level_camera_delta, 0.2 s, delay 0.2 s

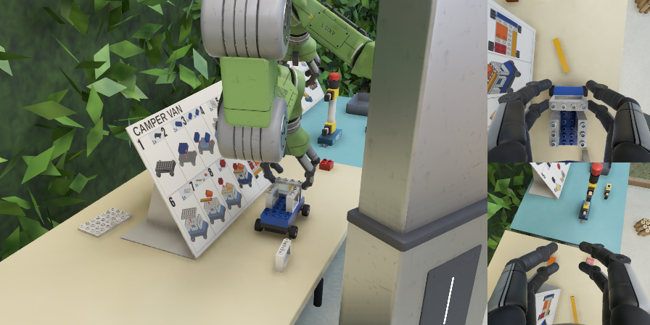R 147 369 1406, 10 82 56, 98 0 -18, 32, tips 18 -24 147, 18 24 147, -18 24 147, -18 -24 146. L 113 530 1126, 13 94 32, 92 0 -38, 51, tips 18 34 146, 18 -34 146, -18 -37 146, -18 36 147. Base. Camera 629, 0 40 92, 100 0 0

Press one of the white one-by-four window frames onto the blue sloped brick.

R500500500t500500500i500500500m500500499r500500500 L501502500500500500501t500500500i500500500m500540487r500460487
